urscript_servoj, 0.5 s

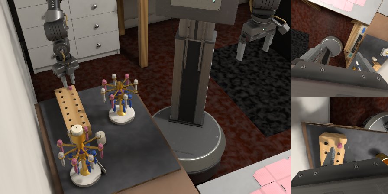R joints 88 71 -123 100 -56 -6 61, 393 -526 120, 0 0 -100, -84 55 0, 30. L joints 140 34 -125 128 -62 29 -139, 420 249 443, 0 0 -100, 67 -74 0, 110. Torso joints 816. Base. Camera 1465 125 1116, -72 -19 -67, -25 97 0
servoj([1.5369, 1.2311, -2.1476, 1.7444, -0.9728, -0.1078, 1.0595]) # right
rq_move(186) # right
servoj([2.4349, 0.5931, -2.1869, 2.2302, -1.0849, 0.5025, -2.4331]) # left
rq_move(0) # left
set_torso([0.816])
set_base([0.000, 0.000, 0.0000])

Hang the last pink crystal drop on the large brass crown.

servoj([1.4851, 1.2075, -2.1500, 1.7143, -0.9208, -0.1177, 1.0541]) # right
servoj([2.4342, 0.5922, -2.1870, 2.2291, -1.0849, 0.5027, -2.4334]) # left
set_base([0.000, 0.000, -0.0002])
